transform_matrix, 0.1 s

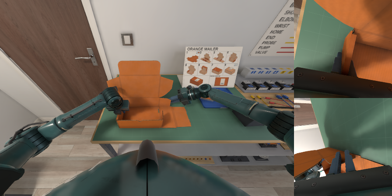R 547 -145 893, 15 83 -54, 0 -54 -84, 12. L 479 152 872, 34 1 -94, 1 -100 0, 9. Base. Head 0 45. Camera 109 0 1355, 71 0 -71, 0 -100 0
right matrix: 0.988 0.001 0.151 0.547 -0.126 -0.543 0.830 -0.145 0.083 -0.839 -0.537 0.893; gripper: 0.012
left matrix: 0.941 0.013 0.338 0.479 0.011 -1.000 0.009 0.152 0.338 -0.005 -0.941 0.872; gripper: 0.009
base: 0.000 0.000 0.000
head: 0.001 0.785

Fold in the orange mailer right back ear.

right matrix: 0.958 0.001 0.286 0.518 -0.229 -0.594 0.771 -0.138 0.171 -0.805 -0.569 0.889
left matrix: 0.943 0.013 0.333 0.479 0.011 -1.000 0.010 0.152 0.333 -0.006 -0.943 0.859; gripper: 0.000
